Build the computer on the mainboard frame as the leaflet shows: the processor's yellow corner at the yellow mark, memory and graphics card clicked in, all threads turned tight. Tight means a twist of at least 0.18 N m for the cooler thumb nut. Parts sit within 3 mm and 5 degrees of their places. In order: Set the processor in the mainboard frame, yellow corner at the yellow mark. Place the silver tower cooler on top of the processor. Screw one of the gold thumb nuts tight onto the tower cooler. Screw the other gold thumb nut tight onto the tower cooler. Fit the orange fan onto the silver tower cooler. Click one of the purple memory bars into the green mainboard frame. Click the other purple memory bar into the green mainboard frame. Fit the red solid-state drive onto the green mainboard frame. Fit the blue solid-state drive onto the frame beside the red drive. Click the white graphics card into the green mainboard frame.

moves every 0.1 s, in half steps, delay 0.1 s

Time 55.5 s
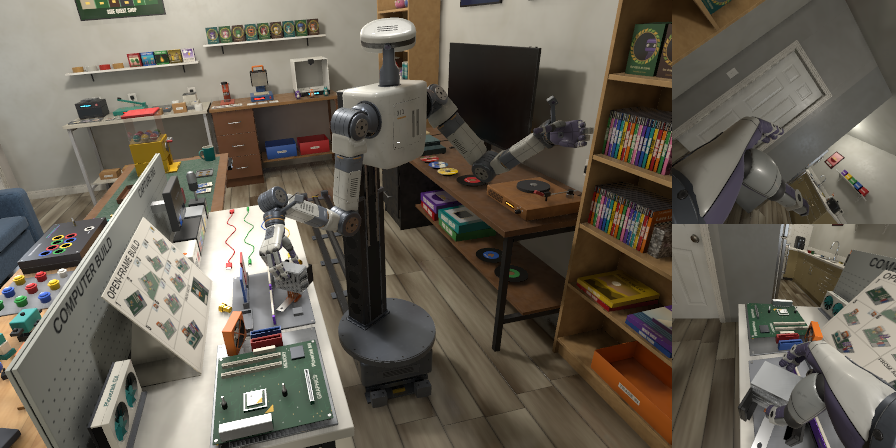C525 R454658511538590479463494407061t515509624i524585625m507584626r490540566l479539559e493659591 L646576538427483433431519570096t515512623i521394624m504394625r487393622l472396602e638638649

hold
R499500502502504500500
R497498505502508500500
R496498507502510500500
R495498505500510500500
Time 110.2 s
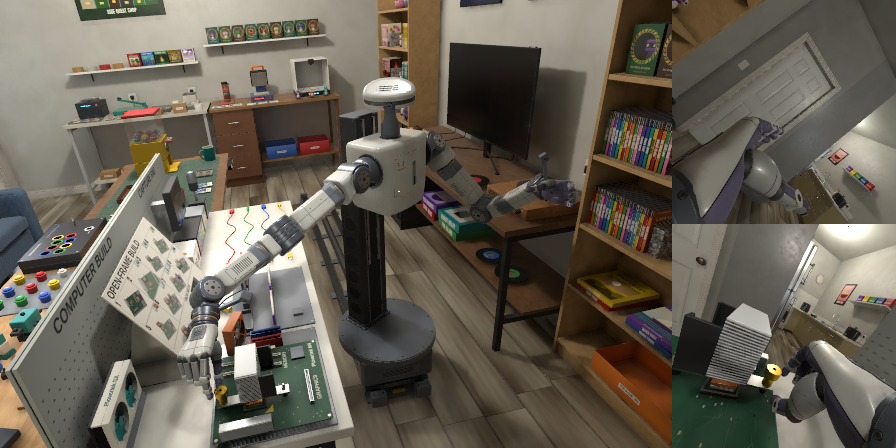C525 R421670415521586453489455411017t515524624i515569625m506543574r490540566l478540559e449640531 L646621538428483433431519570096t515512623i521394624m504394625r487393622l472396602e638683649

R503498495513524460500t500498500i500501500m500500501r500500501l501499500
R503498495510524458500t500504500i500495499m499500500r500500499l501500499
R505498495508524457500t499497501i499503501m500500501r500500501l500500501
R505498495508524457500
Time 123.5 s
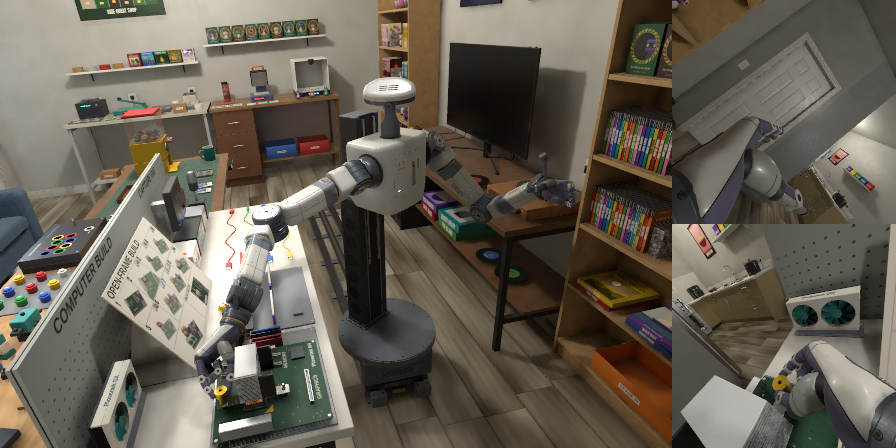C525 R426668412534554423407504462007t512533623i516565626m507545562r490543556l478542551e438634541 L646621538428483433431519570096t515512623i521394624m504394625r487393622l472396602e638683649

Rt509528488i505466484
Rt504513496i502484495
Rt500499500i500501500
Rt500498500i500503500
Rt500496500i500504500
Rt501493500i499506499m500499504r500499502l500499501
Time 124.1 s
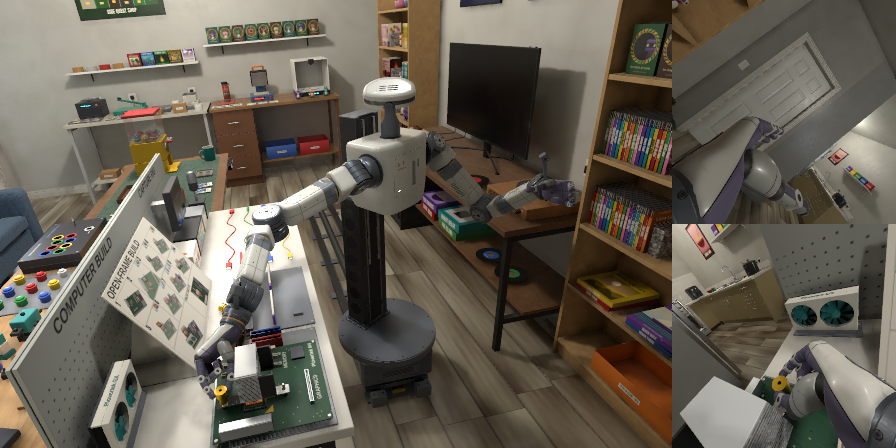C525 R426668413533554423407504463011t512530623i517567626m507545562r490543556l478542551e438634541 L646621538427483433431519570096t515512623i521394624m504394625r487393622l472396602e638683649

Rt503493501i499504499m500499506r500498506l501498505
Ri499502499r500499504l500498503
Rt502498501i499499500m500500506r500497504l501498506
Rm500500505r500498504
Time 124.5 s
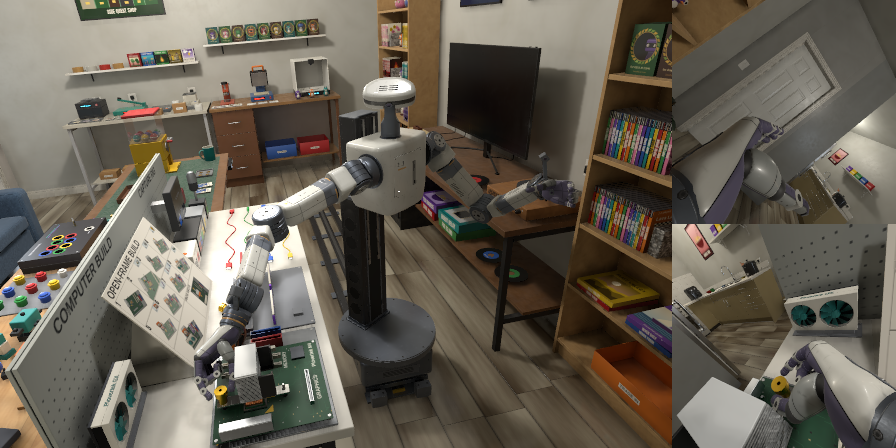C525 R426668412533554423407504463020t514523624i516571625m507544568r490541560l478540554e438634541 L646621538427483433431519570096t515512623i521394624m504394625r487393622l472396602e638683649

Rm500499505
Rm500500502l500500502
Rm499500502r500500502
hold
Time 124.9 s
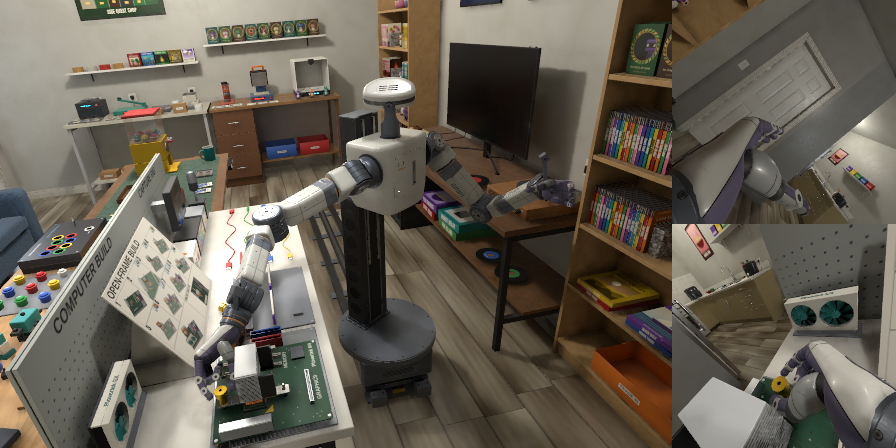C525 R426668412533554423407504463019t515523624i515570626m506544574r490539565l478539559e438634541 L646621538427483433431519570096t515512623i521394624m504394625r487393622l472396602e638683649

Rr500501501
R500500500500496500500r500501501
R498500500500490500500
R498502499500484500500
R496502499500480500500
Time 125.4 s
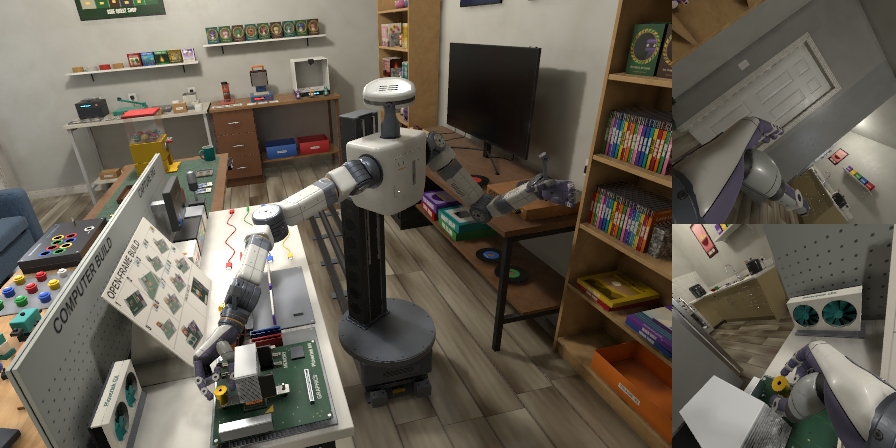C525 R426668412538554425410504458019t515523624i515570626m506544574r490540566l478539559e438634541 L646621538427483433431519570096t515512623i521394624m504394625r487393622l472396602e638683649

R498500499500476500500e503500495
R496500499500478500500
R498500499500482500500
R498500499500484500500
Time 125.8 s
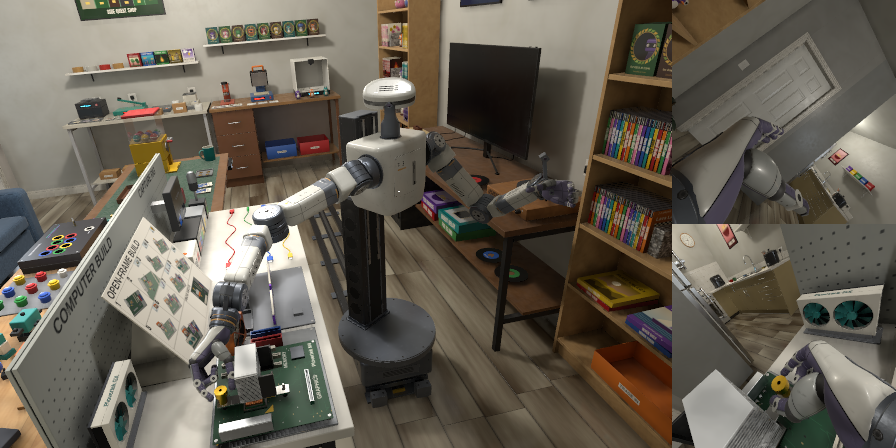C525 R425668412548554431417504445019t515523624i515570626m506544574r490540566l478539559e439634540 L646621538427483433431519570096t515512623i521394624m504394625r487393622l472396602e638683649

R498500499500484500500
R498500499500482500500
R500502498500480502500
R500502498500480502500
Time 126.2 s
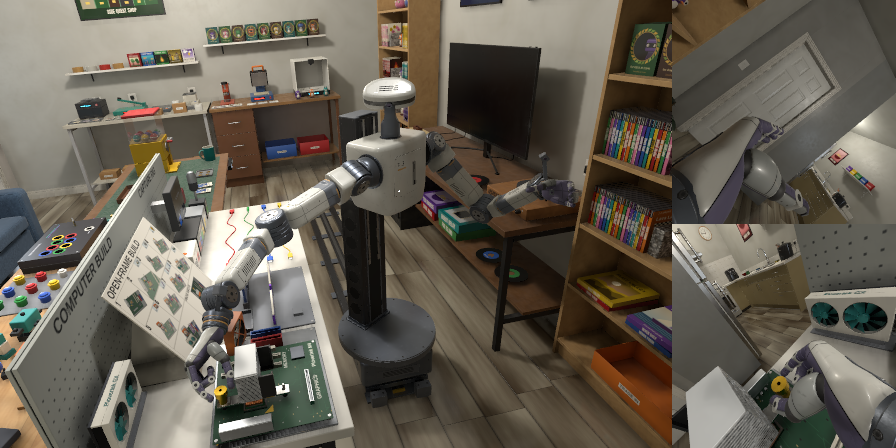C525 R425668412556554438424504435019t515523624i515570626m506544574r490540566l478539559e443637537 L646621538427483433431519570096t515512623i521394624m504394625r487393622l472396602e638683649

R500500498498482500500
hold
hold
hold
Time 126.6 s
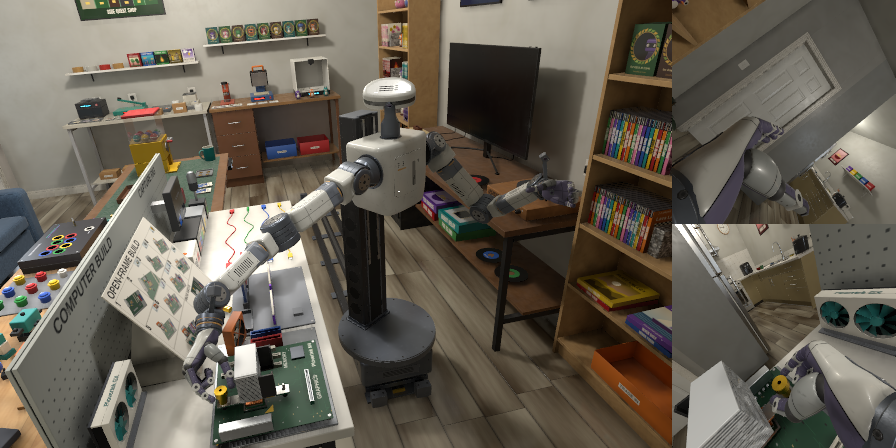C525 R425668412561554442429504429019t515523624i515570626m506544574r490540566l478539559e446638533 L646621538428483433431519570096t515512623i521394624m504394625r487393622l472396602e638683649

Rt500505500i500495500
hold
Ri500494500
Rt500504500i500494500
Rt500504500i500499499
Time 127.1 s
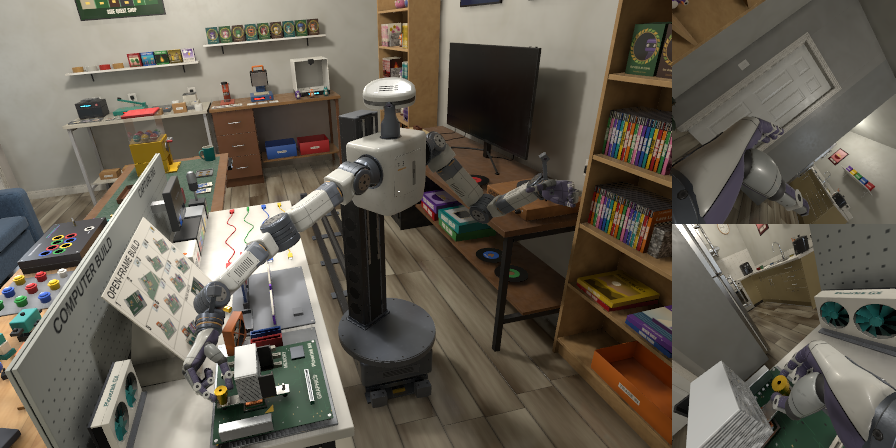C525 R425668412561554442429504429012t515528624i515566626m506544574r490540566l478539559e446638533 L646621538427483433431519570096t515512623i521394624m504394625r487393622l472396602e638683649

hold
Rt501510497i502486496m500500499r500500499
Rt502523492i504473491m500500497r500500497l501501498
Rt504534485i507463483
Rm500500497r500500497l501501497
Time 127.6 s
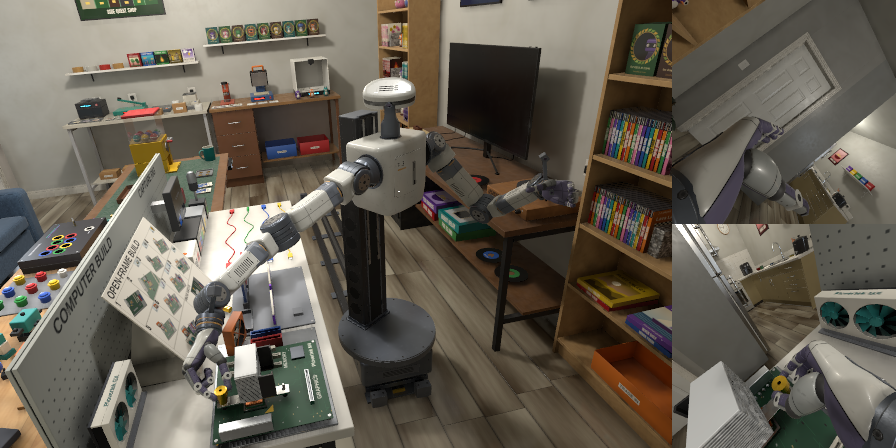C525 R425668412561554442429504429009t515530624i515564625m506544572r490540564l479540558e446638533 L646621538427483433431519570096t515512623i521394624m504394625r487393622l472396602e638683649

R500500502500502500500t504534485i507465483m500500497r500500497
R500500502500506500500m500500497l500500498
R500500502502510500500t504534484m500500497r500500497l500500498
R500498502502516500500
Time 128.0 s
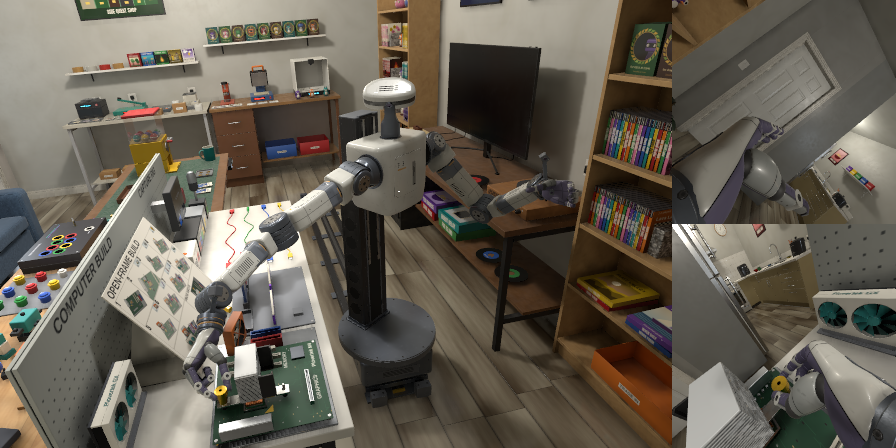C525 R425668412558554440426504432008t515531624i515563625m506544568r490540561l479540555e444638535 L646621538427483433431519570096t515512623i521394624m504394625r487393622l472396602e638683649

R501500504500520500500m500500497r500501497l500501498
R503500503500524500500
R503500503500524500500t505533485m500500497r500501498l500501498
R502500501500518500500
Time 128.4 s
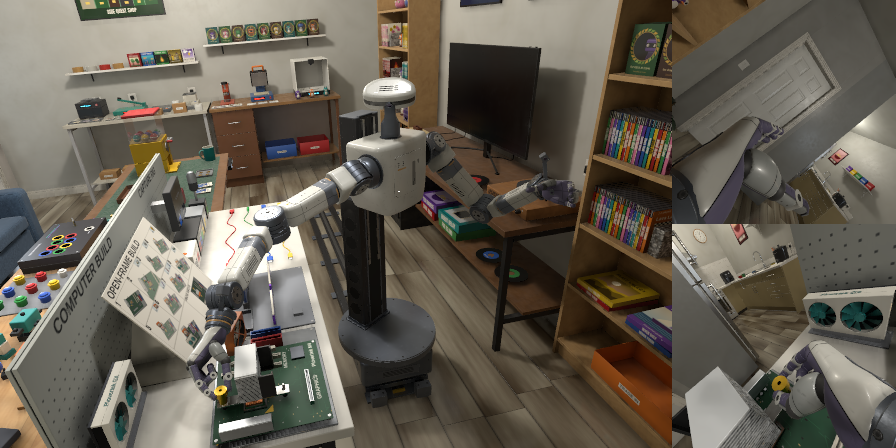C525 R426668412548555432417504444007t513532623i515564626m506544565r490541558l478541553e439632539 L646621538427483433431519570096t515512623i521394624m504394625r487393622l472396602e638683649

R500500502500516500500i507463482m500501498r500501498l500501498e494498508
R500500502500518500500
R500502502500522500500t508530486m500501499
R500502502500524500500i507463481r499501499
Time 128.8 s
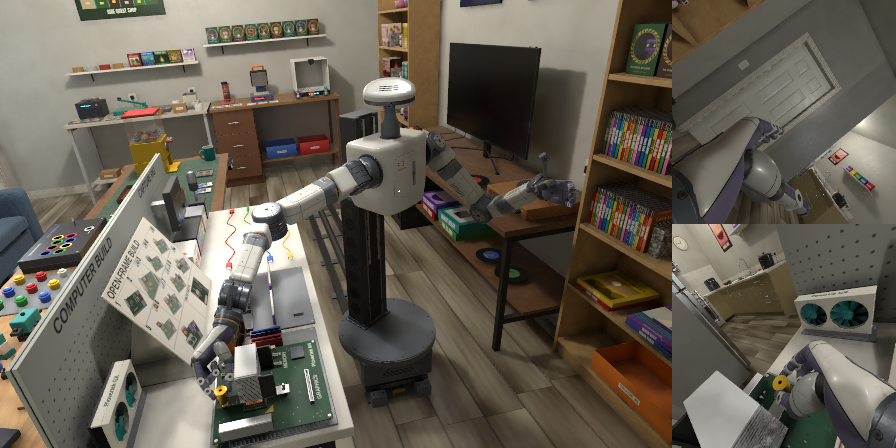C525 R426668412540555426411504454007t512533623i515565626m506545563r490542556l478542551e438632541 L646621538427483433431519570096t515512623i521394624m504394625r487393622l472396602e638683649

R499500502500522500500
R496500501500514500500
hold
hold
